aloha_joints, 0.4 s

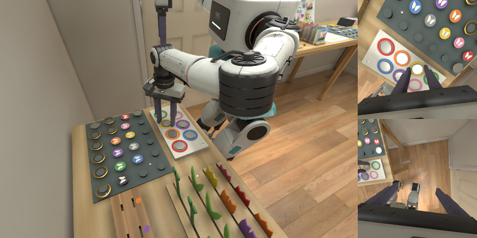R joints 116 40 -88 117 -64 97 -101, 348 -134 1030, 0 0 -100, 0 -100 0, 128. L joints 94 53 -104 124 -94 80 -47, 366 204 828, 0 0 -100, 88 -47 0, 45. Torso joints 309. Base. Camera 398 703 1285, -12 -74 -67, -99 14 2
[1.633, 0.923, -1.810, 2.163, -1.642, 1.393, -0.818, 0.35, 2.025, 0.691, -1.540, 2.043, -1.110, 1.689, -1.755, 1.00, 0.309, 0.000, 0.000, 0.000]

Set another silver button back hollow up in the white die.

[1.664, 0.898, -1.776, 2.135, -1.589, 1.428, -0.827, 0.35, 2.024, 0.692, -1.540, 2.042, -1.111, 1.689, -1.757, 1.00, 0.309, 0.000, 0.000, 0.000]
